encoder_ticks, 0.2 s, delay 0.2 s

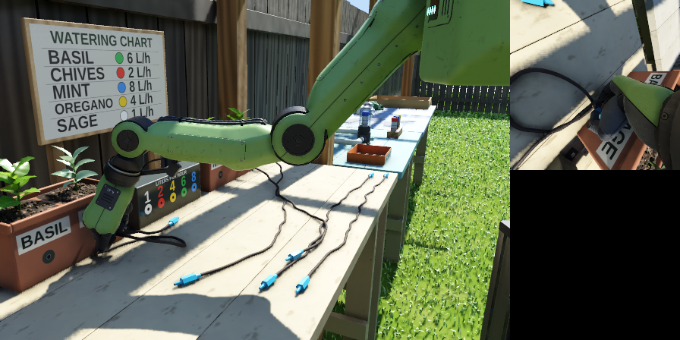R joints 34 -1 60 -71 -84, 638 -191 31, 27 -59 -76, 31 80 -51, 0, tips 20 39 104, 20 57 105, 7 45 63, -10 43 56. Torso joints 815. Base. Camera 308 523 370, 7 -96 -26, -100 -7 0
2437,2040,2733,1242,1093,0,20,39,104,20,57,105,7,45,63,-10,43,56,815,0,0,2048

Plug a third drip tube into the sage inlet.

2445,2044,2735,1248,1092,0,18,42,103,19,53,105,6,45,63,-10,42,56,816,0,0,2048
